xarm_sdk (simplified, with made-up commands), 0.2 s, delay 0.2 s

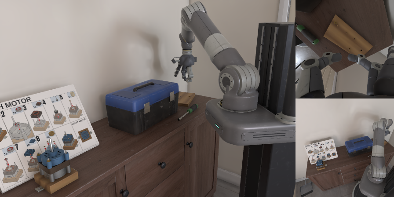R 108 -665 141, 0 -2 -100, 15 -99 2, 16, tips 0 -21 158, 30 124 157, 0 18 160, -30 124 157. Base. Camera 473 915 555, -7 -95 -31, -100 8 -3
arm.set_servo_cartesian([108.3, -665.0, 141.0, 178.8, 0.2, 8.8])
arm.set_gripper_position(88)
arm.move_thumb(0.0, -20.6, 157.8)
arm.move_index(30.3, 124.4, 157.0)
arm.move_middle(0.0, 18.4, 160.0)
arm.move_ring(-30.3, 124.5, 156.9)
base.move(0.0, 0.0, 0.0)

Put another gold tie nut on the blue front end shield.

arm.set_servo_cartesian([78.2, -699.9, 70.0, 179.7, 0.1, 1.9])
arm.set_gripper_position(92)
arm.move_thumb(0.0, -21.2, 157.8)
arm.move_index(30.3, 124.0, 157.5)
arm.move_middle(0.0, 18.9, 160.0)
arm.move_ring(-30.3, 124.5, 156.8)
